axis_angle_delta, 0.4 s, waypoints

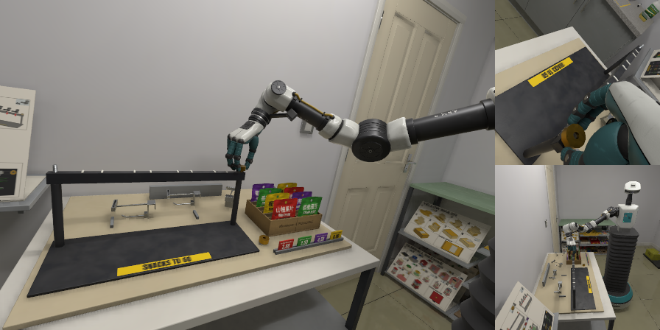R 521 -534 1063, 0 0 -100, 86 52 -1, 27, tips 15 27 125, 24 68 125, 6 70 125, -10 40 65, -22 39 59. Base. Camera 696 104 1230, -28 -93 -24, -96 25 14

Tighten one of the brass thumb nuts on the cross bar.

position: 0.0 0.0 0.1; rotation: 0.01 0.01 1.00 11.5; gripper: 0.7; thumb: 0.3 2.7 -1.0; index: -0.2 -1.3 -0.4; middle: -0.1 -1.3 -0.5; ring: 0.0 0.0 -0.3; little: 0.1 0.0 -0.2
base: 0.0 0.0 0.0
